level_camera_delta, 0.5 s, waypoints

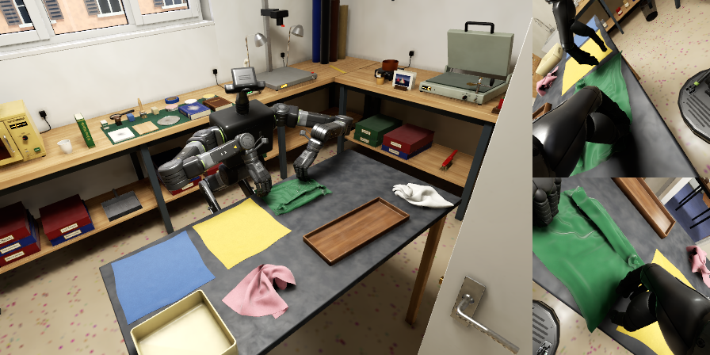R -79 778 1118, -13 98 14, 67 19 -72, 30, tips 15 24 125, 21 70 126, 4 69 125, -13 71 122, -28 72 109. L 102 808 1237, 0 100 1, 81 0 59, 0, tips 14 -40 125, 21 -51 126, 2 -48 125, -13 -47 122, -28 -49 109. Base. Camera 823, -4 54 84, 100 8 0

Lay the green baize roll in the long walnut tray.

R501504522495431490501t500500500i500500500m500500500r500500500l500500500 L501502500500500500500t506464481i498522489m503510495r500499500l501499500 B500500500
